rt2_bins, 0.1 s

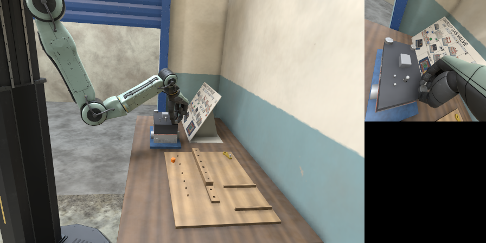R 457 386 939, -1 0 -100, 30 95 -1, 15, tips 18 37 148, 31 71 150, 8 72 149, -13 48 73. Base. Camera 748 -782 1343, -20 92 -32, 97 23 7

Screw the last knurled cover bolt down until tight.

0 128 127 128 129 128 101 254 128 128 128 128 128 128 128 128 128 128 129 127 128 128 128
